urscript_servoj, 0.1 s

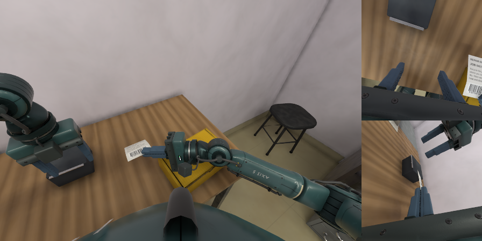R joints 34 31 -63 116 -104 27 73, 359 102 161, 13 97 -19, 27 15 95, 0. L joints 60 76 -53 137 -89 101 -88, 306 283 188, 0 0 -100, 54 -84 0, 71. Torso joints 400. Base. Head 0 44. Camera 112 0 532, 72 0 -70, 0 -100 0
servoj([0.5942, 0.5348, -1.0941, 2.0289, -1.8075, 0.4709, 1.2707]) # right
rq_move(254) # right
servoj([1.0542, 1.3194, -0.9254, 2.3854, -1.5504, 1.7561, -1.5444]) # left
rq_move(90) # left
set_torso([0.400])
set_base([0.000, 0.000, 0.0000])
set_head([0.0003, 0.7685])

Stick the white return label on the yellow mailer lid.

servoj([0.5401, 0.6839, -1.0127, 2.0320, -1.4088, 0.4743, 0.8640]) # right
rq_move(255) # right
servoj([1.1421, 1.0811, -1.0234, 2.3219, -1.6037, 1.8222, -1.3636]) # left
rq_move(102) # left
